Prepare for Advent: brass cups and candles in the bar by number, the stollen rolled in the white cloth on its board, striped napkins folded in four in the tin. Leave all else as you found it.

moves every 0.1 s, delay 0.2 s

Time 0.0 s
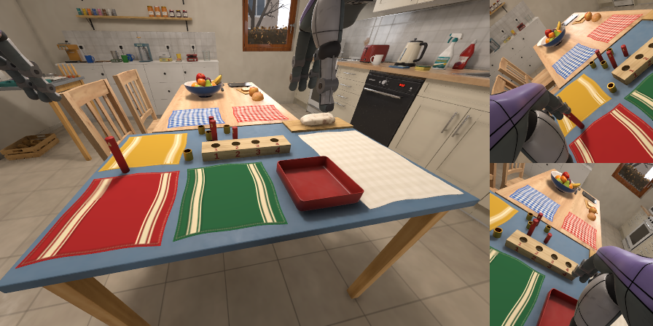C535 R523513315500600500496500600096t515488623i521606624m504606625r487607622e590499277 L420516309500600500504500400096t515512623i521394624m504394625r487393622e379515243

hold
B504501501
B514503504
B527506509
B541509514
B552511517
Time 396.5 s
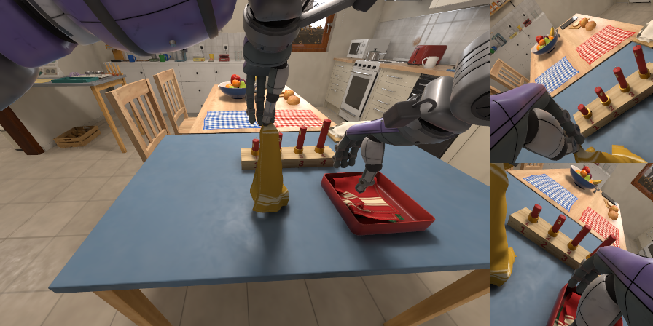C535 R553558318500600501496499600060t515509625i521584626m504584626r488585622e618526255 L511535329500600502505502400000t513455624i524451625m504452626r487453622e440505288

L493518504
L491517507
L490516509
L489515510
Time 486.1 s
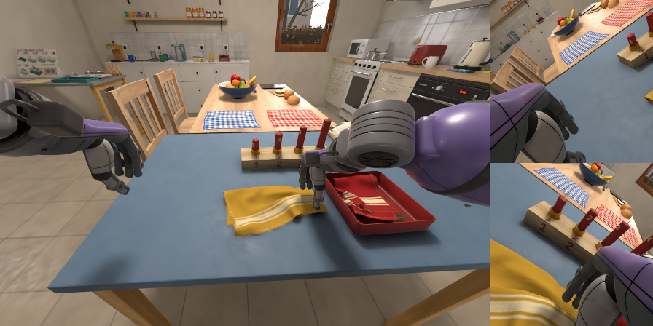C535 R539577327500600501496499600044t511497624i521556625m504557624r487554620e609534271 L449553308499600509505509401025t515473624i521433625m504433625r488433622e382523249

Ri499495498m500496499
R500504502m500497499
R499509504
R497512508
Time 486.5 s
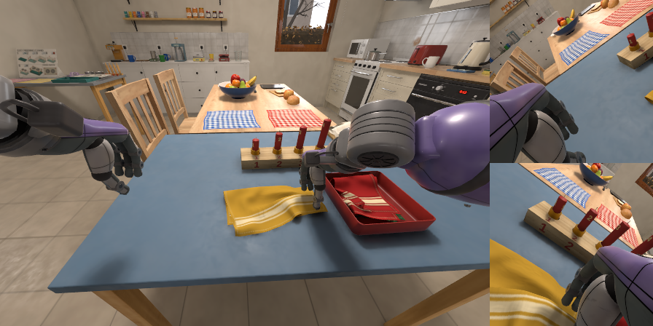C535 R539577327500600501496499600039t511497624i521551623m504552622r488550618e609535271 L449553308499600509505509401025t515473624i521433625m504433625r488433622e382523249

R496511510
R496509509
R496508508
R497507506
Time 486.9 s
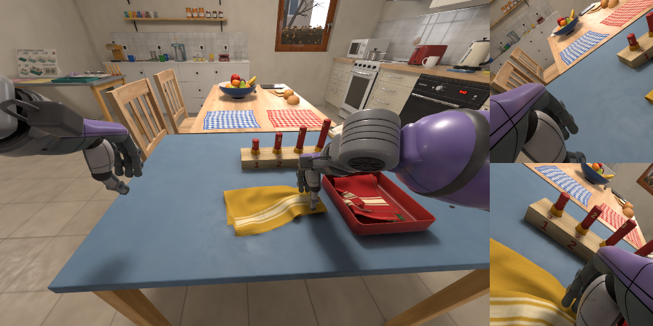C535 R538582331500600500496500600038t511497624i520550622m504551622r488550618e607537273 L449553308499600509505509401025t515473624i521433625m504433625r488433622e382523249

R499506503
R500504500
R500502500e501497499
R500501500 Le500504502
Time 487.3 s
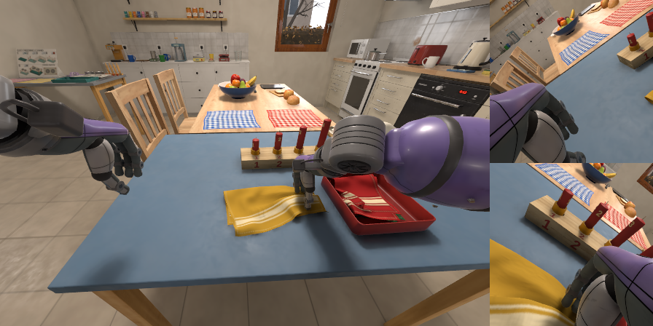C535 R537584333500600501496499600038t511497624i520550622m504551622r488550618e606538274 L449553308499600509505509401025t515473624i521433625m504433625r488433622e382523249

hold
hold
hold
hold
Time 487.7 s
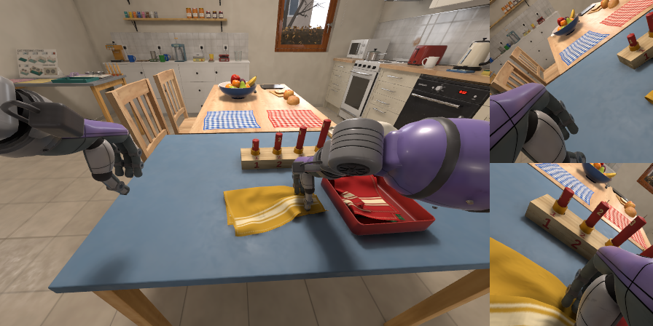C535 R537585333500600501496499600038t511497624i520550622m504551622r488550618e606537274 L449553308499600509505509401025t515473624i521433625m504433625r488433622e382524250

Ri500506502m500506503r500506503
Ri500503500m501503500r501504501
Ri499504501m501503500r501506502
Ri499506502m501505501r501506502
Rm500506503r500506502
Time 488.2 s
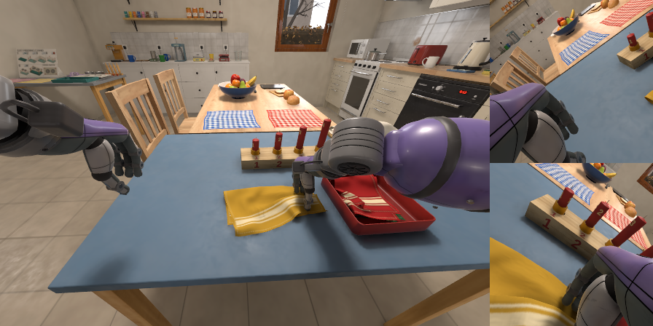C535 R537585333500600501496499600042t511497624i520553623m504554623r489555620e606537274 L449553308499600509505509401025t515473624i521433625m504433625r488433622e382524250

Ri500506502m500506503r500506502
Ri500507502m500505502r500506502
Rm500505501r500506502
Ri500507501r500506502
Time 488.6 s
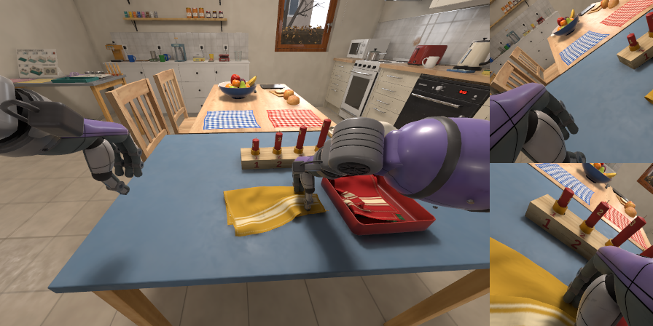C535 R537585333500600501496499600048t511497624i520559625m505560625r489562622e606537274 L449553308499600509505509401025t515473624i521433625m504433625r488433622e382524250

Ri500507501m500505500r500507501
Ri500507501m500505501r500506501
Ri500507501m500505501r500505501
Ri501507501m500505501r500505500
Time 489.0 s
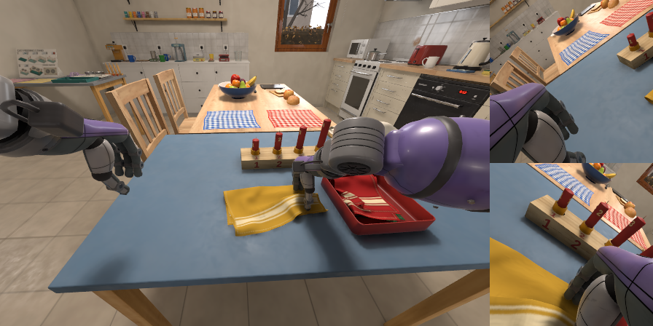C535 R537585333500600501496499600053t511497624i520565627m505566626r489570625e606537274 L449553308499600509505509401025t515473624i521433625m504433625r488433622e382524250

Ri501507501m500505501r500505500
R500502500500500500500i500507501m500505501
Ri500507501m500505501r499505500
Ri500507500m500505500r499505500
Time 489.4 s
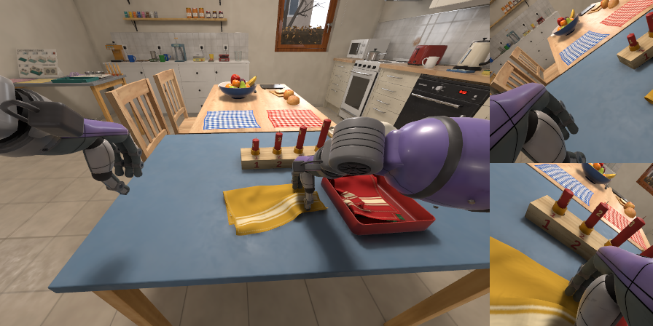C535 R537584333500600501496499600059t511497624i520571628m505571627r489577625e607537274 L449553308499600509505509401025t515473624i521433625m504433625r488433622e382524250

Ri500507500m500505500
Ri500507500m500505500r500505500
Ri500507500m499506500r500504499
Ri501507500m499506501r500504499
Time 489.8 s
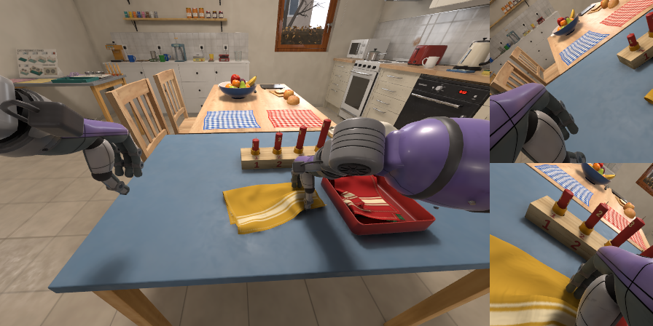C535 R537584333500600502496498600065t511497624i520578628m505576627r488582625e607537274 L449553308499600509505509401025t515473624i521433625m504433625r488433622e382524250

Ri501506500m500506501r500504499
Ri501506499m500506500r500505499
Ri500505499r500505499
Ri500505499m500506500r500505499
